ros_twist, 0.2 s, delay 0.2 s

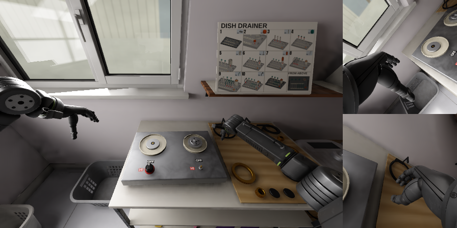R 689 -161 882, 4 1 -100, 98 -18 3, 32, tips 12 17 105, 20 62 105, 5 62 105, -8 34 55, -18 33 50. L 387 417 1086, 0 0 -100, -100 0 0, 81, tips 13 10 103, 18 -89 104, 3 -90 105, -11 -90 102, -24 -88 86. Base. Camera 139 22 1375, 80 19 -56, 23 -97 0

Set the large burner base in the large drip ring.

right_twist: {linear: {x: 0.002, y: -0.004, z: -0.009}, angular: {x: 0.00, y: 0.01, z: -0.05}}
right_gripper: {position: 0.032}
right_thumb: {thumb_x: 0.000, thumb_y: 0.000, thumb_z: 0.000}
right_index: {index_x: 0.000, index_y: 0.000, index_z: 0.000}
right_middle: {middle_x: 0.000, middle_y: 0.000, middle_z: 0.000}
right_ring: {ring_x: 0.000, ring_y: 0.000, ring_z: 0.000}
right_little: {little_x: 0.000, little_y: 0.000, little_z: 0.000}
left_twist: {linear: {x: 0.000, y: 0.000, z: 0.000}, angular: {x: 0.00, y: 0.00, z: 0.00}}
left_gripper: {position: 0.081}
left_thumb: {thumb_x: 0.000, thumb_y: 0.000, thumb_z: 0.000}
left_index: {index_x: 0.000, index_y: 0.000, index_z: 0.000}
left_middle: {middle_x: 0.000, middle_y: 0.000, middle_z: 0.000}
left_ring: {ring_x: 0.000, ring_y: 0.000, ring_z: 0.000}
left_little: {little_x: 0.000, little_y: 0.000, little_z: 0.000}
cmd_vel: {linear: {x: 0.000, y: 0.000}, angular: {z: 0.00}}
